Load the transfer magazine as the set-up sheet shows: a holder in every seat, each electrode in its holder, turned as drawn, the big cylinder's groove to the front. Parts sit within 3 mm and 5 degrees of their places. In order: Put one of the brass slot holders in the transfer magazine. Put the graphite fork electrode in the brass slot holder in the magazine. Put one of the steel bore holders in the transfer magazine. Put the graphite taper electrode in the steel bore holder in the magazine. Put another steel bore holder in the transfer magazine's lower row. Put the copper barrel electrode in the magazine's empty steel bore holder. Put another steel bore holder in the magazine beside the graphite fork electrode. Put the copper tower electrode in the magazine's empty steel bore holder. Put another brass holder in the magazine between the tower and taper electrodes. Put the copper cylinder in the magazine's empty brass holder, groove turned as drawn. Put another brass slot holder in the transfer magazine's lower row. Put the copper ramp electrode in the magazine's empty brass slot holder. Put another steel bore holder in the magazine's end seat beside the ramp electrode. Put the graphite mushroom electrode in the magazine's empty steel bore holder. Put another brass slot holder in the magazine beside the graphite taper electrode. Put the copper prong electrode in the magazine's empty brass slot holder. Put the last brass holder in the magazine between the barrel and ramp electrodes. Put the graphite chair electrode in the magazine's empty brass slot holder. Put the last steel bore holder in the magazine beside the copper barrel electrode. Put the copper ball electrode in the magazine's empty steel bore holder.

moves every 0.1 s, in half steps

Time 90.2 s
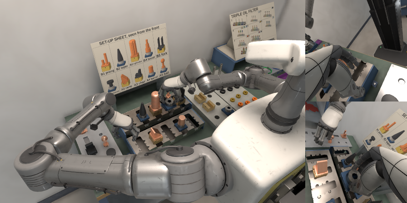C545 R514686434500600500406500535031t515527634i526574635m507573635r489546560e616667454 L463712402500600500400500499060t512487634i525411636m506411636r489457571e420637324

R415500417t503530490 L463516483502468499500
R416504419t503530490 L462516486501468502500
R417512420t503530490 L464516485501466502500
R424532428t502530490 L466518484500466500500
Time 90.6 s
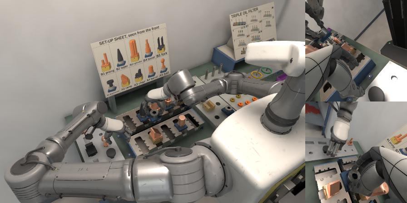C545 R496688417501600500406500535031t515527634i526574635m507573635r489546560e592671448 L455716399500600500403500476060t512487634i525411636m506411636r489457571e419636315

R434552435t502530490 L466520484500468500500
R450576449t502530490 L465524487501470502500
R463594462t502530490e484542460 L467528486501470502500
R481604479t502530490e507544467 L474530489500478500500
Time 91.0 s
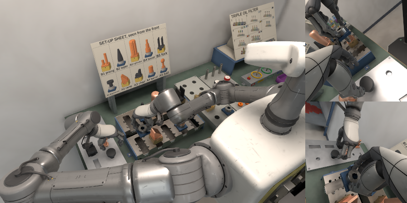C545 R484703406501600501406501535031t515527634i526574635m507573635r489546560e582678439 L447721396500600500411500455060t512487634i525411636m506411636r489457571e419636308

R495602492t502530490e522542471 L483532492500488500500
R504586499498500501500t502530490e524536478 L493528497
R508562502t502530490e519524485 L499520498501498502500
R506534501t502530490e512514492 L502510499
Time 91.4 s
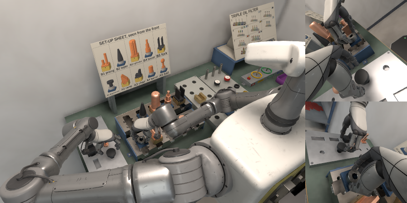C545 R483721405501600500406501534031t515526634i526574635m507573635r489546560e586685434 L444727395501600500413500450060t512487634i525411636m506411636r489457571e419638307

Rt502530490e503504498 L503502498
Rt502530490
Rt502530490
Rt502530490
R504496499t502530490
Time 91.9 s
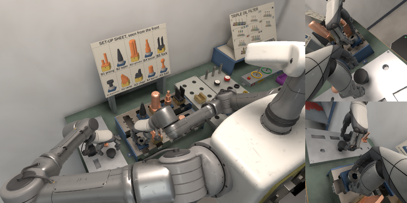C545 R483723405500600500406500534031t515526634i526574635m507573635r489546560e586686434 L444728395500600500414500450060t512487634i525411636m506411636r489457571e419639307

R506496501t502530490
R507496500t502530490
Rt502530490
R504496499t502530490
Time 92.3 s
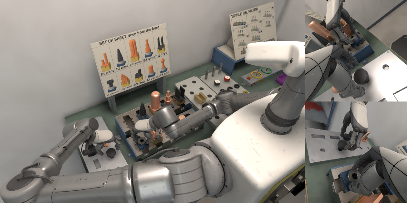C545 R483723405500600500406500534031t515526634i526574635m507573635r489546560e587686434 L444728395500600500414500450060t512487634i525411636m506411636r489457571e419639307

Rt502530490
Rt502530490
Rt502530490 L504502499t500498500i500502500m500502500
R503498501497502502500t502530490 L507514500500502500500t500495500m500503499
R504502502495502503500t502530490 L510524501t500499500i501500500m500501500
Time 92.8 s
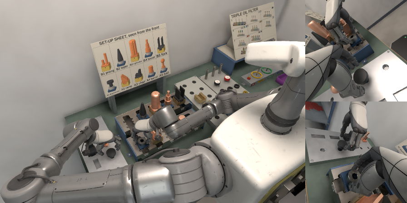C545 R483723405500600499406500535031t515527634i526574635m507573635r489546560e587686434 L445729395500600500413500450056t513486634i525413636m506413635r489457571e419640307

R504508502t502530490 L507526500t500499500i500501500m500501500
R503510501t502530490 L504520499
R503510498t502530490 L503510498
R503506498t502530490
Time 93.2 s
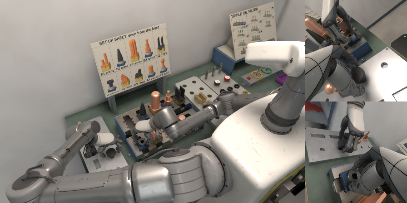C545 R483725405499600498406500535031t515526634i526574635m507573635r489546560e589687433 L445734395501600500413500451055t513485634i525413636m506413636r489457571e420643308

Rt502530490
Rt502530489 L503498501
Rt502530489
Rt502530490
Rt502530490
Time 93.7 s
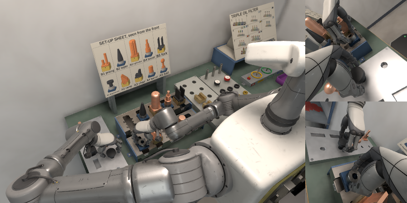C545 R483726406499600498406500535031t515526634i526574635m507573635r489546560e589688433 L445734395500600500413500451055t513485634i525413636m506413636r489457571e420643308

Rt502530490
R502496499t502530490
Rt502530490
Rt502530490
Rt502530490
Rt502530490
R502498499t502526492i498486496m500489496 Li500501500m500501500
Rt501511498i499494499m500495499 Lt501496500i500505500m500505500
R503496498t500499500i500501500m499500500 L502494499
Rm500501500 Lt501496500i500505500m500505500
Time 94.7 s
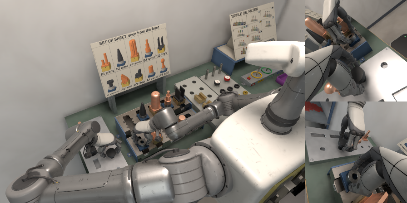C545 R483726405499600498406500535034t514524634i526576635m507574635r489546560e589688433 L445733395500600500413500451047t513481634i525418636m506418635r489457571e420643308

Ri500501500 Lt501496500i500506500m500505500
Rt500500499m500501500 L504498499t501496500i500506500m500505500
Rt500499500i500502500m500502500 Lt501496500i500506500m500505500
R502484499t499495500i500506500m500506500r500499502 Li500502499m500502499
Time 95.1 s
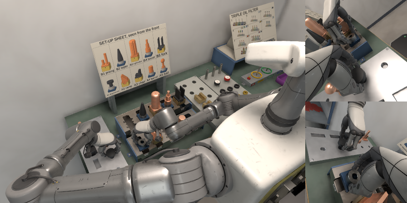C545 R483726405499600498406500535038t514523634i526578635m507576635r489546560e589688433 L445733395500600500413500451041t514480634i526423636m506422636r489457571e420643308

R502464499t499492500i499509500m500509500r500499506 Lt501489498i499504498m500504498r500500498
R502436499t499491500i499510500m500511500r500499506 Lt501482496i499507498m500507497r500500497
R504414499t498491500i499510500m500511500r500499506e479462526 Lt501483497i499508499r500500497
R507408503t499493500i500507500r500499505e479456530 L504492499t501483497i499509499m500508498r500500497
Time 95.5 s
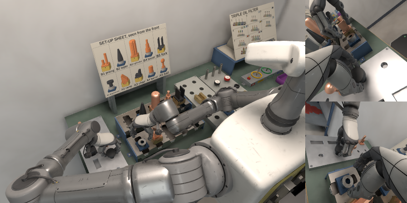C545 R483712405499600498406499535062t512512634i525590636m507590635r489544568e586684436 L445733395500600500413500451039t514478634i526423635m506422635r489457568e420643308

R513414508500498500500i500503500r500499504 L504484499t501484497i499510498r500500497
R528436525500494500500 L502476499t501483497r500500497
R547458543500488500500 L502470499t501483497r500499497
R566474562500482500500 L504462499t501483496i499509498r500499497
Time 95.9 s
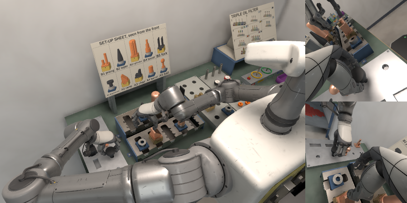C545 R489701412498600498405499530066t512510634i526592636m507592635r489544571e589677442 L445729395500600500413501451038t514478634i526423635m506423635r489456564e420640308

R577476571500478500500r500500501 L507456500t501483496r500499497e494472499
R583478577499476498500 L513456501500498500500t501483496
R583480577499476498500 L519460504500496500500t501483497r500499498
R583480577502476499500 L529462505500492500500t501483497
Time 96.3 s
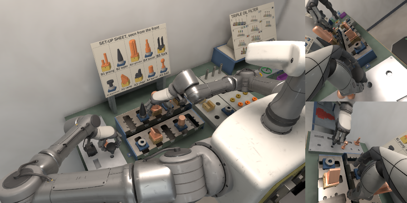C545 R506697427499600498401499513066t512509634i525592636m507592635r489544572e610669452 L448721396500600500414500449038t514478634i526423635m506423635r489455561e419635306

R582482575502476499500 L538462507500488500500t501483497r500498499
R583480577500474500500 L544462509500484500500t501483496
R582480578499476498500 L547466510500484500500t501483496
R582480578500476500500 L550470511500484500500t501483496
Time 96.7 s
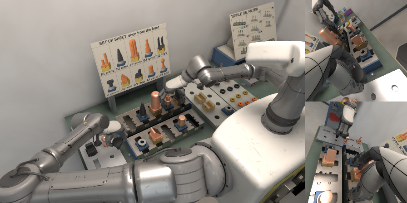C545 R522693443500600499400500496066t512509634i525592636m507592635r489544572e632657457 L456714398500600500420500440038t514478634i526423635m506423635r489453560e418631306

R582480578500476500500 L553472511500484500500t501483496
R583482580500476500500 L553472511500482500500t501483497
R582482578499476498500 L553472511502482499500t501483497
R582484578499476498500 L553474511502482499500t501483497
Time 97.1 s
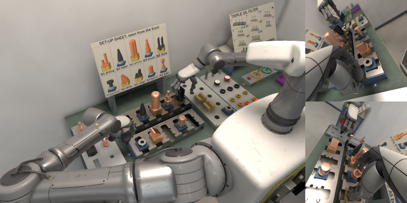C545 R538690459500600499402499478066t512509634i525592636m507592635r489544572e648643457 L466708401500600500428500430038t514478634i526423635m506423635r489453560e418631306

R582486578500476500500 L553474511502482499500t501483496
R578504573502476499500 L550476511500484500500t501483496i498509498
R572524567501478497500 L547478510500484500500t501483496
R565550560499480498500 L541486509500486500500t501483496
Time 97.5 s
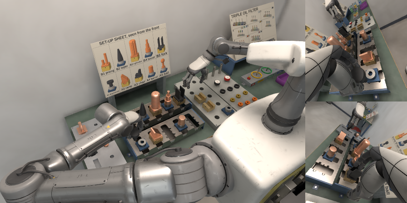C545 R554692474500600499407499463066t512509634i525592636m507592635r489544572e657637455 L476704403500600500437500422038t514478634i526423635m506423635r489453560e419636309

R560570556500482500500 L536492508500488500500t501483496
R553586549502484499500e495530496 L532502505502490499500t501483497
R548588545502486499500 L527508504503492501500t501483497e505524516
R541590538501490497500 L517518501t501483497e505522511
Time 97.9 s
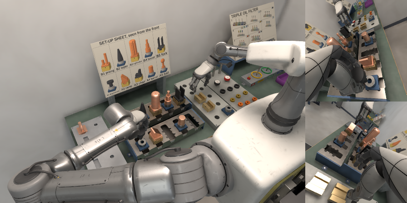C545 R564709485499600499412499453066t512509634i525592636m507592635r489544572e658643453 L482705405500600500442500418038t514478634i526423635m506423635r489453560e420641311

R534586530502492499500 L509524499t501483496
R522574519 L505524497t501483496
R513556508 L502518499t501483496
R506532501 L501510497t501483496
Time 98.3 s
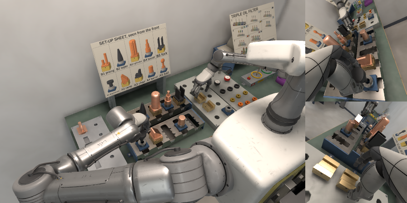C545 R568724489500600499413499450066t512509634i525592636m507592635r489544572e655650452 L483710405500600500442500418038t514478634i526423635m506423635r489453560e421645312

Lt501483496
Lt501483497
Lt501483497
Lt501483497
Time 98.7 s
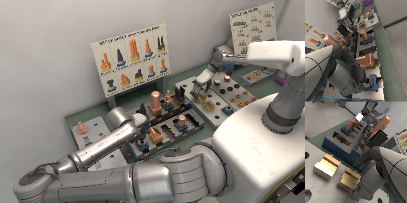C545 R568724489500600499413500450066t512509634i525592636m507592635r489544572e655651452 L483710405500600500442500418038t514478634i526423635m506423635r489453560e421646312

Lt501483496
R499498498 L499498498t501483496
R498498497 L498500497t501483496
Lt501483496
Lt501483496
Lt500483497
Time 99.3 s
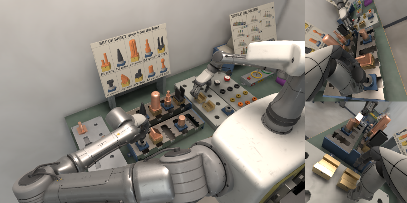C545 R568724489500600500413500450066t512509634i525592636m507592635r489544572e655651452 L483710405500600500442500418038t514478634i526423635m506423635r489453560e421646312

Lt500483497
R501504497t500503500i500498500m500498500 Lt500483497
R501518497t500505500r500500499 L503500498499500498500t500483496
R501528497t500501500i500500499m500499500r500499500 L504504499t500483496
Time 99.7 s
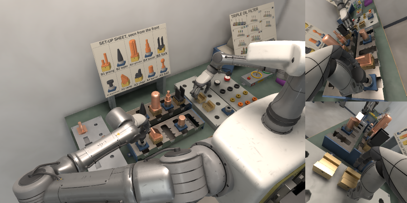C545 R568727489500600500413500450062t512513634i525590636m507590635r489544571e654652452 L483710405500600500442500418038t514478634i526423635m506423635r489453560e421646312

R501532497t500500501i500499500m500499500 L504512499t500483496
R502526499502500499500t500499500 L502520499t500483496
R501514497 L501522497t500483496
R501502497r500501500 L501520497t500483496
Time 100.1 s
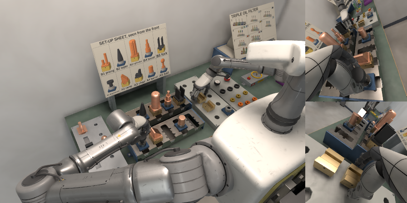C545 R568731489500600500413500450062t512512634i525590636m507590635r489543572e653655452 L483714405500600500442500418038t514478634i526423635m506423635r489453560e421648312

L501516497t500483496
L501512497t500483496
Lt500483496
Lt500483497
Lt500483497
Lt500483496
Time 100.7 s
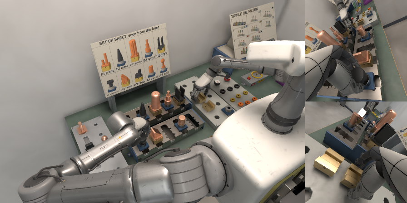C545 R568731489500600500413500450062t512512634i525590636m507590635r489544572e653655451 L483717405500600500442500418038t514478634i526423635m506423635r489453560e422650312

Rt500503500i500497500m500497500 Lt500490498i499505499m500504499
R501496497t501505500i500495500m500495500 Lt500498500i500501500m500501500
Rt501505500i500495500m500495500 L501498497t500501500i500499500m500499500
R501496497t501504500i500495500m500495500
Rt501504500i500495500m500495500 Lt500501500i500499500m500499500
